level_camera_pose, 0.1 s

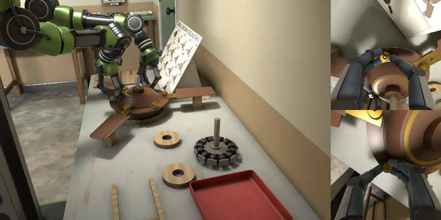R -220 442 1008, 6 100 -3, 89 -7 -44, 10, tips 0 -13 144, 12 13 146, -12 15 146. L -82 439 1113, -4 100 3, 77 6 -63, 14, tips 0 16 145, 12 -16 147, -12 -15 147. Base. Camera 526, -2 45 89, 100 4 0
R445610502506600497589493456010t500500500i500500500m500500500 L480610528496600503577506437014t500500500i500500500m500500500 B500500500

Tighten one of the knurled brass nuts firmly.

R445610502502600495538494408000t500529482i500475488m500471486 L479610528498600505540506409000t500469481i500526487m500527486
